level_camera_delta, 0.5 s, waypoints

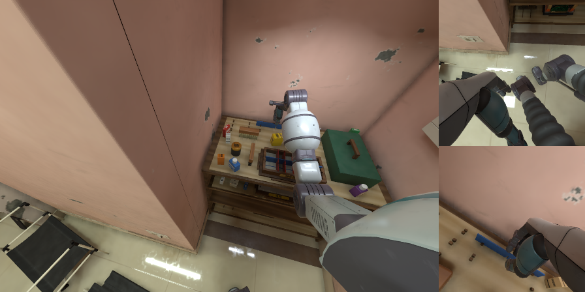R 356 615 757, 0 100 0, 24 0 97, 15, tips 21 40 153, 34 75 154, 9 76 154. L -126 803 -151, 32 63 -71, 25 -78 -58, 119, tips 21 14 152, 30 -130 154, 6 -130 154. Base. Camera 1477, 0 75 66, 100 0 0

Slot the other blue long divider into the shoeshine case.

R491522538500500500499t500500500i500500500m500500500 L500500500500500500500m500500500 B500500500
